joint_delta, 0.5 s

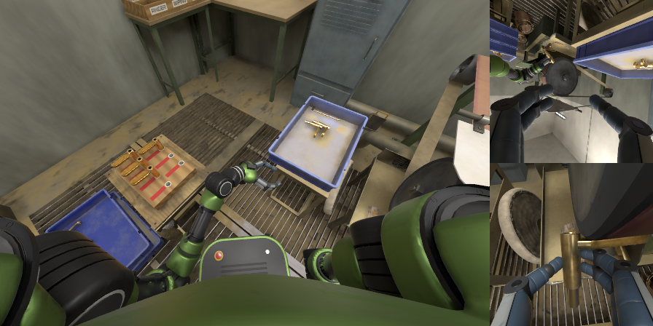R joints 95 -1 100 55 -105 34, 200 -648 502, 47 -47 -75, -69 -72 2, 20, tips 0 -19 145, 12 19 146, -12 18 146. L joints -31 -10 126 27 -47 -127, 394 -148 695, -6 -93 -35, 100 -5 -4, 52, tips 0 35 145, 12 -34 146, -12 -34 147. Torso joints 292. Base. Head -4 58. Camera 100 -7 1284, 53 -4 -85, -7 -100 0

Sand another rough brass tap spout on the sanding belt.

R488505479494524486485t500529486i500472485m500475488 L501499500501501499501t500500500i500499500m500499500 B500500500 E500500
